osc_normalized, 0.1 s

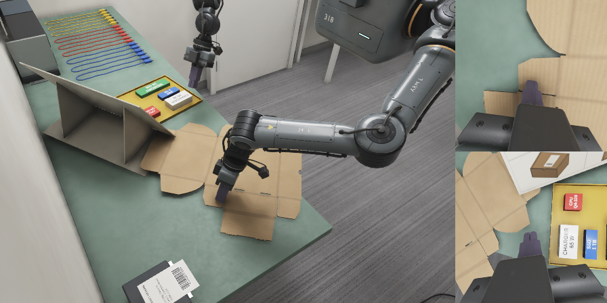R 432 -315 967, 43 21 -88, 42 -91 -1, 0. L 559 77 839, 30 0 -95, -76 -61 -24, 0. Base. Camera 891 580 1622, -41 -59 -70, -84 54 3

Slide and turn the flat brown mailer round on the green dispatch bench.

[0.000, 0.000, 0.000, 0.000, 0.000, 0.000, 0.89, -0.003, 0.011, 0.001, 0.000, 0.000, 0.000, 0.99, 0.000, 0.000, 0.000]
